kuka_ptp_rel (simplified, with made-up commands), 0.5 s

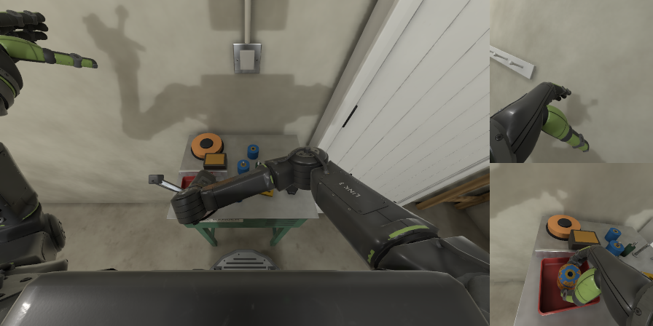R joints 65 -8 -101 101 -157 100 -40, 363 170 35, 16 37 -91, 92 -40 0, 45, tips 13 15 124, 24 75 125, 7 75 126, -10 43 56, -22 42 51. L joints 29 47 18 140 30 -81 85, 462 347 442, 88 -38 -30, -48 -77 -43, 96, tips 15 12 123, 21 -106 124, 4 -106 125, -13 -107 122, -28 -104 102. Torso joints 462. Base. Head 0 54. Camera 95 3 561, 58 0 -81, 0 -100 0

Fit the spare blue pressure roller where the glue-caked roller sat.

R: PTP_REL {A1 5.25, A2 3.32, A3 6.48, A4 6.39, A5 5.12, A6 4.17, A7 -2.89}
R: GRIP(70.2)
R: SET_thumb({thumb_x 2.3, thumb_y -10.2, thumb_z -0.1})
R: SET_index({index_x 0.1, index_y 12.9, index_z 0.0})
R: SET_middle({middle_x 0.1, middle_y 11.8, middle_z 0.0})
R: SET_ring({ring_x 0.1, ring_y -2.0, ring_z 5.8})
R: SET_little({little_x 0.3, little_y -1.7, little_z 6.0})
L: PTP_REL {A1 0.03, A2 -0.02, A3 -0.10, A4 0.09, A5 -0.10, A6 -0.06, A7 0.06}
